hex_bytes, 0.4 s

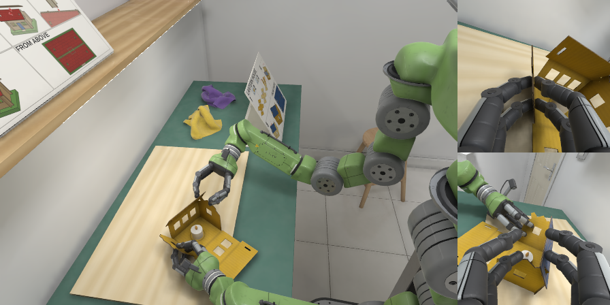R -109 673 642, -50 33 -80, -86 -33 40, 32, tips 18 -24 147, 18 24 147, -18 24 147, -18 -24 147. L -175 762 515, -62 25 74, 60 -45 66, 0, tips 19 5 146, 18 -7 146, -18 -5 145, -18 7 146. Base. Camera 816, -3 62 78, 100 5 0

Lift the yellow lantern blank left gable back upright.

800800800800800800BE28008008008008008008008008008008008007F98A98018F27FCB0FFFF800800800800800800800800800800800800800800800
